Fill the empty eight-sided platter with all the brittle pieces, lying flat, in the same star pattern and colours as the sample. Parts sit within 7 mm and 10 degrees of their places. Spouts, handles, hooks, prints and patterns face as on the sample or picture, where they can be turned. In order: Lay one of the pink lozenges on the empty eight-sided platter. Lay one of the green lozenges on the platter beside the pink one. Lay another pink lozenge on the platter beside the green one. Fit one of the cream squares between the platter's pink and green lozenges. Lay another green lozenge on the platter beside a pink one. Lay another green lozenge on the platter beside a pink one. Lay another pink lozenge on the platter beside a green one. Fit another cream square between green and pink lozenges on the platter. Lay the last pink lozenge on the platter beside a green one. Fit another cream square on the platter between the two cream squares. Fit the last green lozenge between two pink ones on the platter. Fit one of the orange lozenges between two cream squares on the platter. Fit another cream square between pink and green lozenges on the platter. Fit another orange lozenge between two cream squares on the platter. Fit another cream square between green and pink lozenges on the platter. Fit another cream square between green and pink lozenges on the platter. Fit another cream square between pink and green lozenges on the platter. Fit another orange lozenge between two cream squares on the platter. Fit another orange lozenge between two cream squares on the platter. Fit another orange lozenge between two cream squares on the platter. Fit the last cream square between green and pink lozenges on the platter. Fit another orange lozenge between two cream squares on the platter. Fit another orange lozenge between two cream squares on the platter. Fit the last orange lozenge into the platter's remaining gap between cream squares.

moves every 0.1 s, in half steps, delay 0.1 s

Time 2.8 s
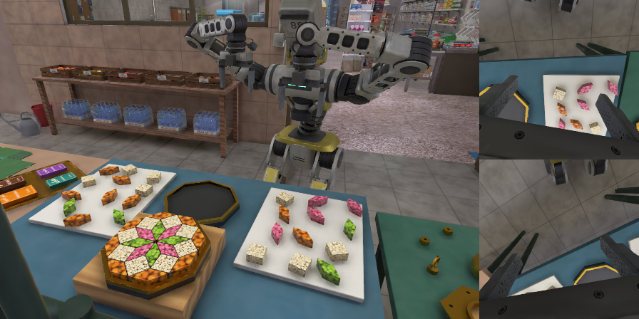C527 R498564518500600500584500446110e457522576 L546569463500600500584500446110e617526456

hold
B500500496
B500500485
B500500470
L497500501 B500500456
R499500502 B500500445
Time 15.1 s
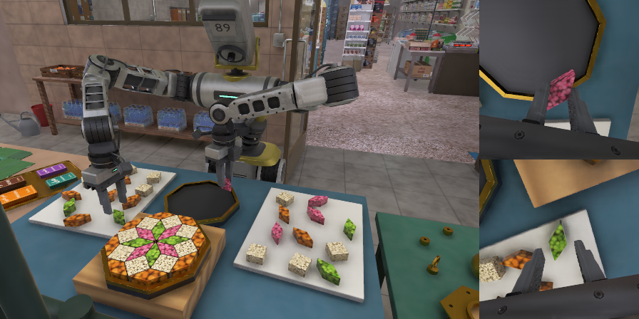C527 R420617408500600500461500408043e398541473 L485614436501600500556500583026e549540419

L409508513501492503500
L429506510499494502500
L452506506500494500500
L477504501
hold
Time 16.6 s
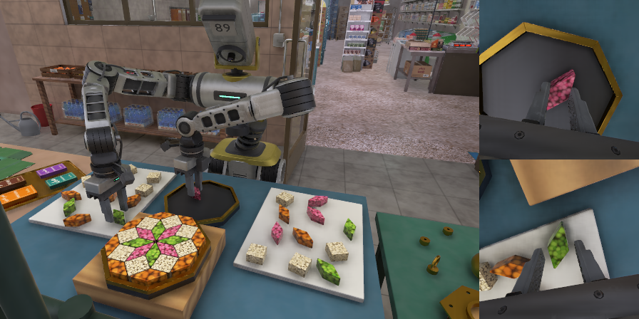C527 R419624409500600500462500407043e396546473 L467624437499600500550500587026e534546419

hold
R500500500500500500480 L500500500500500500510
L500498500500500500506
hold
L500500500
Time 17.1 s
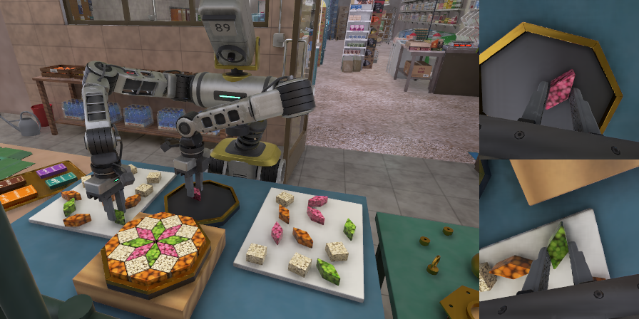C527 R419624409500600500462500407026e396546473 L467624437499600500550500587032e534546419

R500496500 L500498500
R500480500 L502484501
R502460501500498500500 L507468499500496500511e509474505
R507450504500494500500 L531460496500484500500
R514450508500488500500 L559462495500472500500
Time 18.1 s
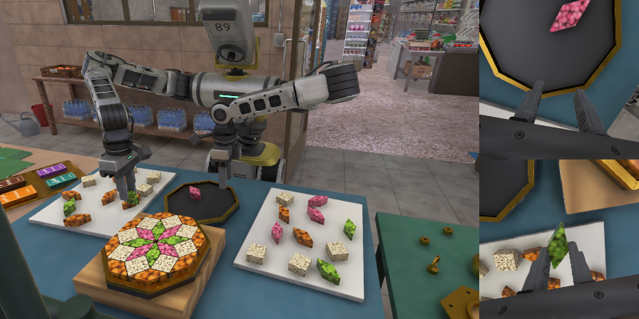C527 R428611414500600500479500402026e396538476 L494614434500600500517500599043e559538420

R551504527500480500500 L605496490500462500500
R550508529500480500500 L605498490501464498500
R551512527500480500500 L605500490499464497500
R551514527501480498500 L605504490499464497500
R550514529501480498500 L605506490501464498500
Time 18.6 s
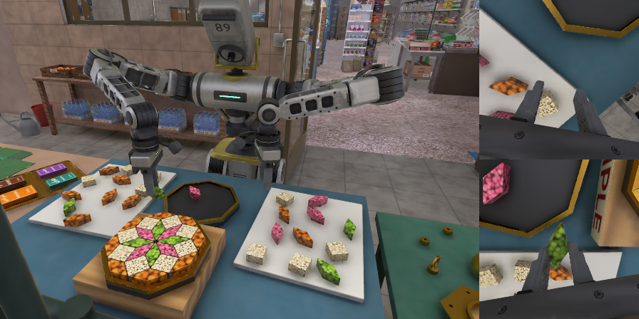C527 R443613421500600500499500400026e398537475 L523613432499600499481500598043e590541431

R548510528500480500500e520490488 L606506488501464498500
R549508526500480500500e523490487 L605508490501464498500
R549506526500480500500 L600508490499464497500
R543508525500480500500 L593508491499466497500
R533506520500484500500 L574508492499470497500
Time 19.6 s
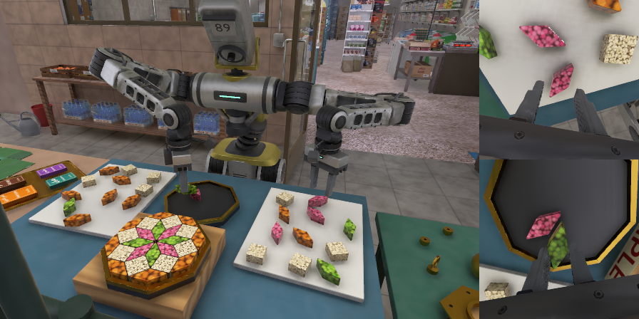C527 R461616431500600500525500403026e405536470 L560616428500600500438500578043e621567466

R500502500 L500502500
R498512499 L496512500500498500500
R501524498 L490524497
R505530498 L490532497500498500500
R510530498 L495532497
R507520499 L498522499
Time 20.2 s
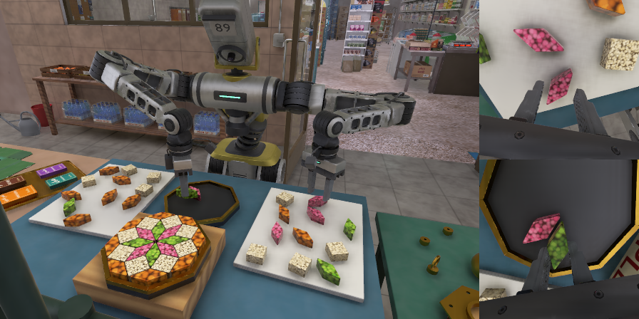C527 R461621431500600500525500403026e406538468 L558621427500600500437500577043e620566464

R503510499 L500512500
hold
hold
R500500500500502500510 L500500500500498500480
R500500500500502500506
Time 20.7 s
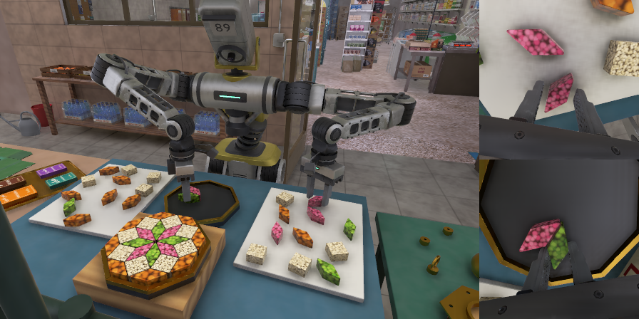C527 R462624431500600500525500403026e407539467 L558624427500600500436500577043e620566464

hold
hold
R500496500 L500496500
R499484502 L500480500
R494468503500504500523 L498462499
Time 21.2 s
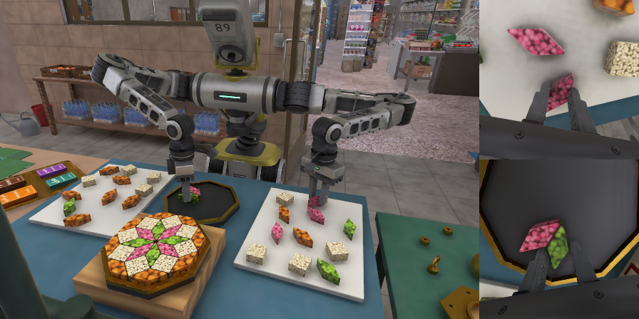C527 R462624431500600500524500403032e407539467 L558624427500600500436500577026e620566464

R474462506500514500500 L487460500500498500500
R452466513502526501500 L470466497500494500500
R431478520502532501500e455480546 L446478496500492500500
R418488522500532500500e445486557 L423488495500492500500
R414492525500534500500e442494562 L408492494500492500500
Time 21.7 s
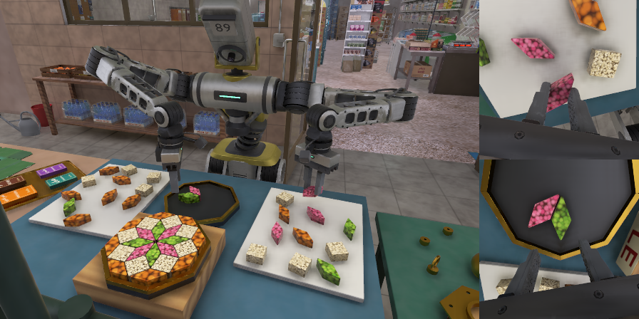C527 R452615434500600500508500400055e399534475 L551615427500600500433500574026e617560456

R414494525500534500500e446500564 L402492493500490500500e425450408
R414494525500534500500e450504564 L399494494499490502500e417460417
R414496525500534500500e454512566 L397494493499490502500e408462426
R414498525502534501500e451530567 L397494493499490502500e403464435
R413498524502532501500e454538566 L399496494501490503500e400472445
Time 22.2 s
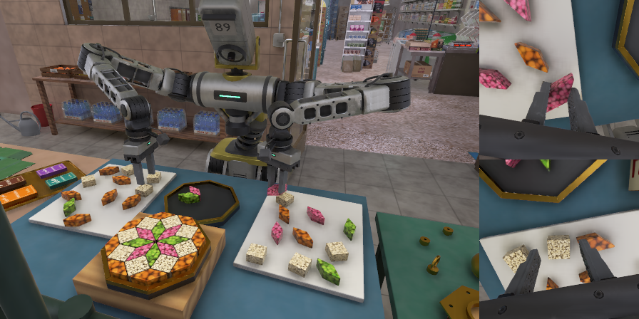C527 R429614441500600500475500403055e384535493 L525613425501600500426501568026e595546433

R414500522500532500500e458544566 L400500492500490500500
R414502525499534502500 L400502492500490500500
R414504525501534503500 L397502493499492502500
R415504523502532501500e479534561 L401504495499492502500
R414506525500534500500e483538557 L402506493499490502500
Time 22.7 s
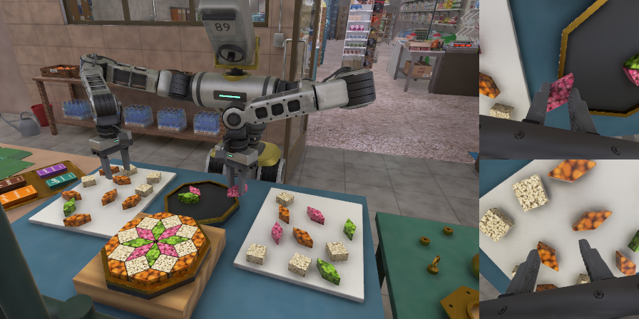C527 R405614448500600500446500416055e374545512 L496613424501600500420501561026e566541421

R414508525500534500500 L400508492500490500500
R418506522500534500500 L404506494500490500500
R423508520502532501500 L412506494499490502500
R441508516501526503500 L433508494499492502500
R462506512499520502500 L454508496
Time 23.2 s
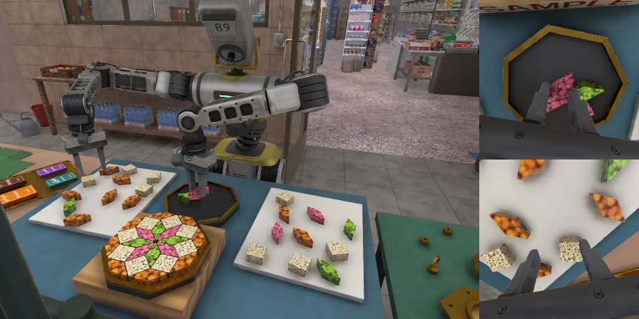C527 R382616455501600500422501437055e371553525 L470615423501600500415501553026e539544419

R481502506 L477504497499498502500
hold
R500500500500500500500 L500500500
hold
R500502500 L502502501
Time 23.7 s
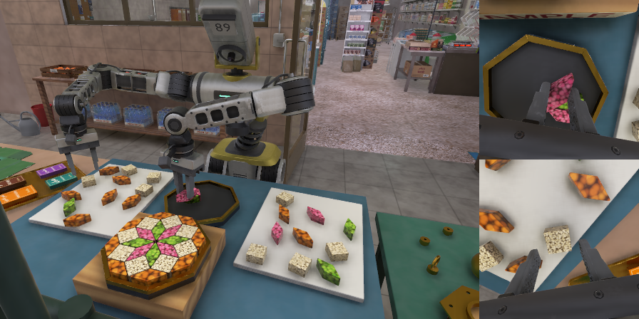C527 R377616456500600500417500445055e371555528 L463616422500600500414500551026e534545420

R503510499500506500500 L502512501
R504522497500510500500 L504524502500498500500
R504528497500508500500 L506530506
R501528498500506500500 L510530507
R500520500 L507522504
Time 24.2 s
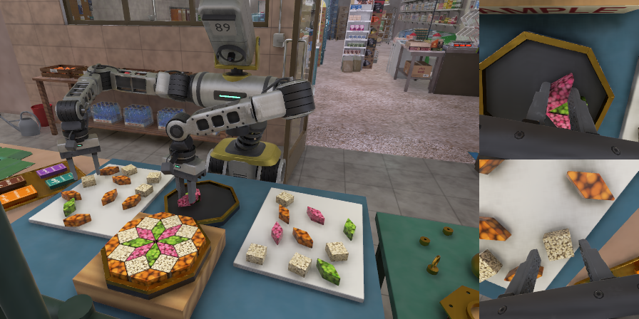C527 R377622456500600500413500450055e371556527 L465622423500600500413500550026e534548419

R500510500 L502510501
R500504500 L500504500
hold
hold
R500500500500500500480 L500500500501500498510
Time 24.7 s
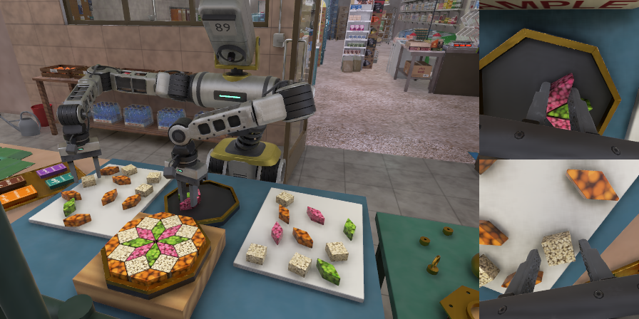C527 R377624456500600500413500451055e371556527 L465624423500600500413500550026e534548419

L500500500501500498506
L499500502500500500500
hold
R500496500 L500496500
R500480500 L503482499
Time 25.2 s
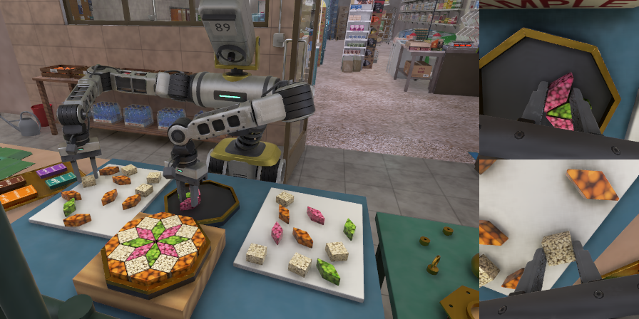C527 R377624456500600500413500451038e371556527 L465624423500600500413500550032e534548419

R503462499 L508468498500500500511
R512458499500502500500 L533462493e536472501
R524466497502504501500 L562464486e564470498
R547478489500506500500 L586474478e588482497
R567490486500506500500 L600486474e601488502
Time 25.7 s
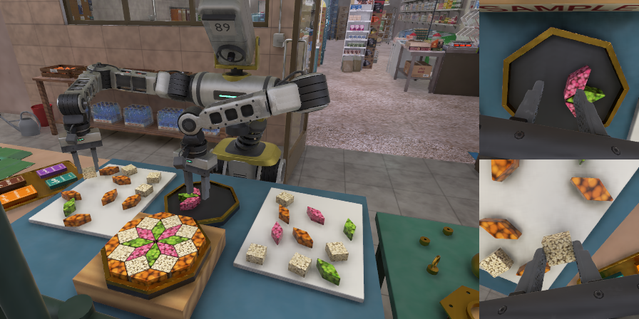C527 R381615455500600500412500452038e371554527 L474615421500600500413500550043e542543419

R578494485500508500500 L607492473
R584492483500508500500 L609490474500502500500
R586494483501508498500 L608492476
R586496483501508498500 L606494475
R584496483500506500500 L607498473
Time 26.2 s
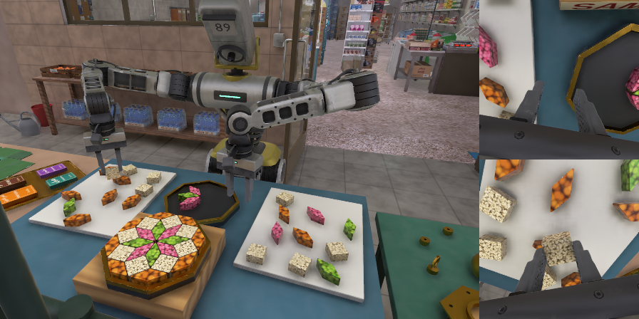C527 R403613450500600500409500459038e372550516 L504613413499600500414500551043e571542422

R584496483500506500500 L609500474
R586498483498508499500 L607500473e587518549
R586500483498508499500 L606502475501502498500e576518552
R585504484501508498500 L606504475e569526553
R585504484501506498500 L609508474e565528557
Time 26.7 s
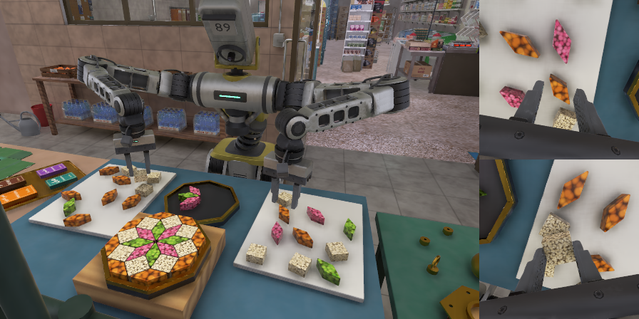C527 R427613445500600500406500465038e378545499 L534613406500600500414500552043e597548434

R585504482500506500500 L609508474
R584506483500508500500 L606508475
R581506484498508499500e552488437 L602508475
R576506486498508499500e552486444 L595508476
R558506488500506500500 L573508482
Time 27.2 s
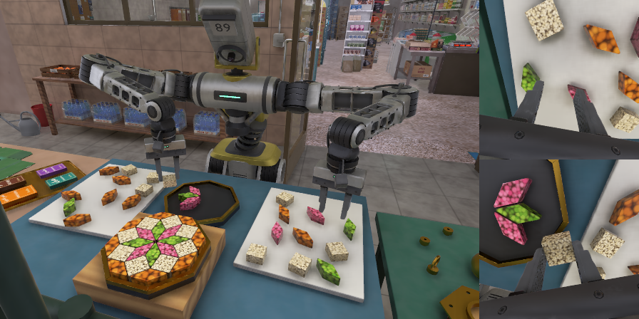C527 R452615440500600500404500473038e393540477 L565615398500600500414500551043e614557451

R539506491500504500500 L550508488
R518504496 L524504493
hold
L500500500
L500500500500502500500
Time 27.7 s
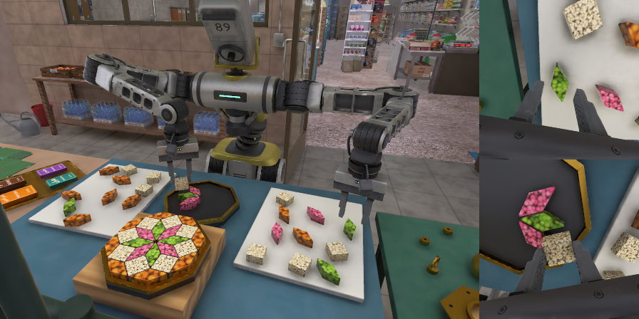C527 R457616439500600500403500475038e397540473 L572617396500600500414500551043e615559454

hold
hold
R501512498 L502512505500502500500
R505526496 L503526511500504500500
R506526497 L503532511
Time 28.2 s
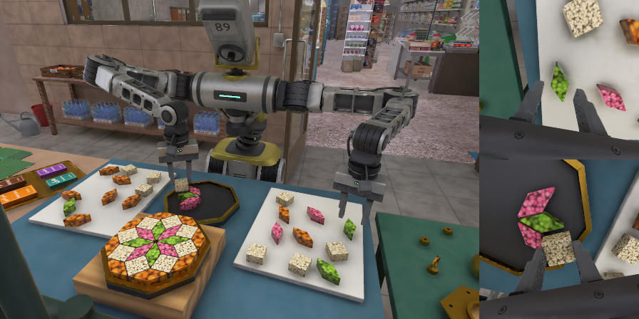C527 R457618439500600500403500475038e398542472 L572619397500600500416500554043e616560455

R504520497 L501530507500502500500
R503514499 L501522503
R502508501 L502512501
hold
hold
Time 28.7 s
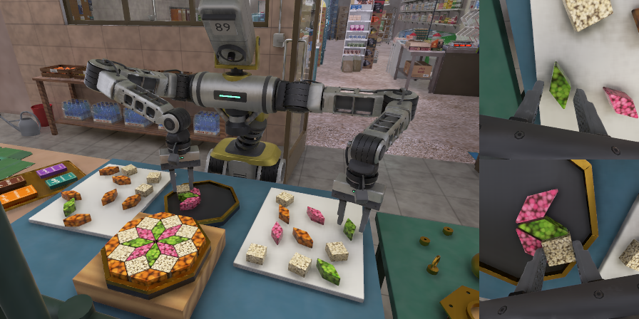C527 R458622438500600500403500475038e398543471 L573624398500600500416500554043e616561455

R498500499500500500510 L498500499498500499480
R498500499500500500505
R500500500
hold
R500498500 L500496500
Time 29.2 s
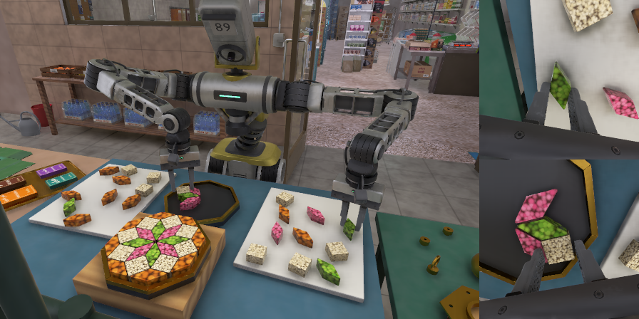C527 R458622438500600500403500475043e398544471 L573624398501600499416501554026e616561455

R500484500 L500480500
R494470499 L499462502
R478470495500498500500 L488460505
R460480490500496500500 L474466511
R445488484500496500500 L449478523
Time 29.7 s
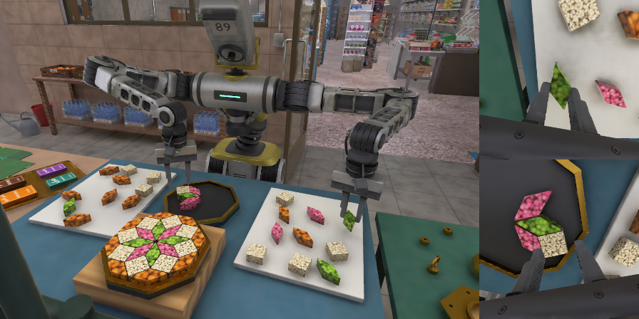C527 R453616437500600500404500473043e395542475 L570616399501600499416501554026e616560455

R434492483500496500500 L427488531
R430494483500494500500 L415492536502498501500
R428494482500494500500 L409492540e472472460
R429494480500496500500 L406492540e462468452
R431496481500496500500 L406494540500498500500e457466450
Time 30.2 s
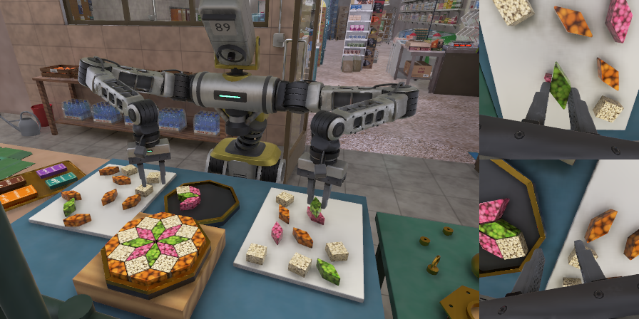C527 R436614433500600500405500469043e388544483 L550614409501600500416501554026e612556448

R430498483500494500500 L406496540e447464447
R430498483e485500524 L406496540
R431500481499496502500e488502518 L406496540
R431500481499494502500 L406498540501498503500
R430502483500494500500 L407502539
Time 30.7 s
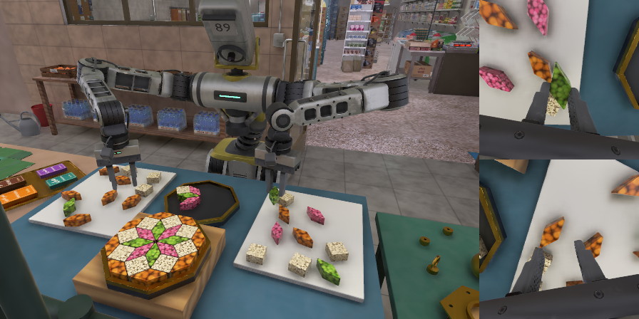C527 R415614428500600500407500464043e382546491 L521613421501600500415501552026e591544430

R429502480500496500500 L408504541
R431504481500496500500 L406504540500498500500
R431506481499496502500 L407506539
R430506483499494502500 L406506540e395484476
R430504483 L406508540e393488484
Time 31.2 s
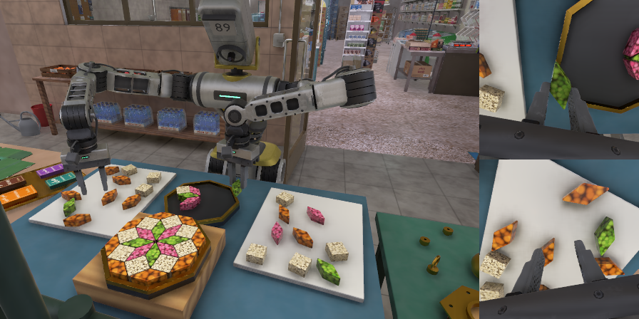C527 R397615423500600500408500460043e380549493 L498614432501600500414501551026e569541421

R432504482500496500500 L410508538499498502500e398496491
R439506483500494500500 L418508535e411500498
R455506487 L438506528
R469504490499498502500 L458506519
R485502494 L479504509
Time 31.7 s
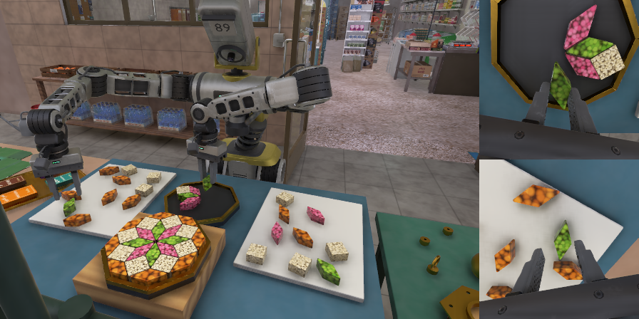C527 R381616420501600500410501457043e380552491 L476616441501600499414501551026e543539420

hold
R500500500500500500500
L501500498
R500502500 L501502498
R503512499 L501512498
R506524497500498500500 L499524497
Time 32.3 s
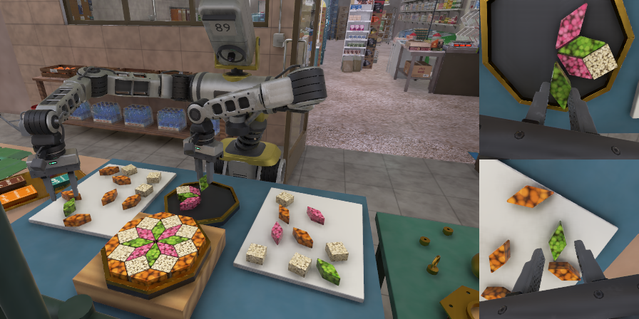C527 R380617419500600500410500456043e380552491 L475617442500600500414500551026e540540420

R506532497 L499530493500502500500
R504530497 L499530488
R503522499 L499520493
R500512500 L499510497
R500504500 L500504500
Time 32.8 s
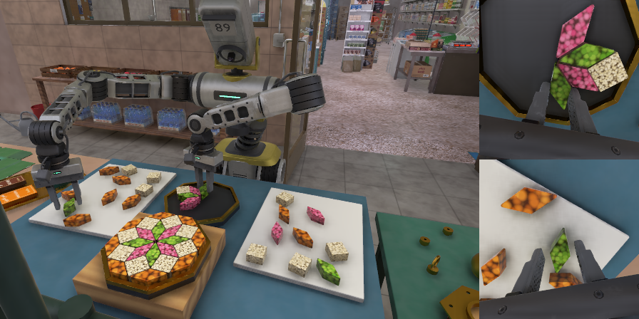C527 R381624418500600500411500455043e381555489 L475623440500600500414500551026e539544419

hold
hold
R500500500500500500480 L500500500500500500510
L500500500500500500505
hold
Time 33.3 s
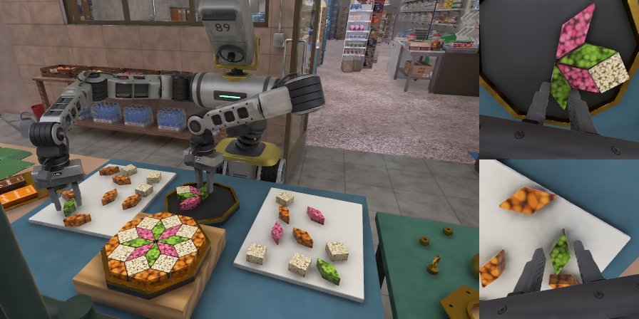C527 R381624418500600500411500455026e381555489 L475624440500600500414500551035e539544419

hold
R500496500 L500496500
R500480500 L501484498
R504462500 L505470496500500500512
R515458501 L517462484500498500500
